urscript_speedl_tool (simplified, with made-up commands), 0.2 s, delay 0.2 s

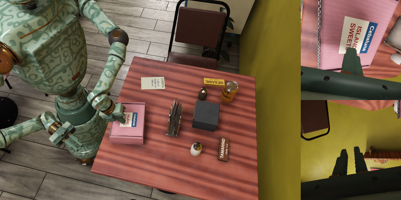R -323 967 388, 81 11 -58, 59 1 81, 16. L -134 981 529, 40 92 -2, 91 -40 -5, 0. Base. Camera 1910, 0 83 55, 100 0 0

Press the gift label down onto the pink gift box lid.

right: speedl(in_tool([0.000, 0.000, 0.000, 0.00, 0.00, 0.00]), a=5)
right: rq_move(218)
left: speedl(in_tool([-0.001, 0.001, -0.003, 0.00, 0.00, 0.00]), a=5)
left: rq_move(255)
set_base([0.000, 0.000, 0.00])
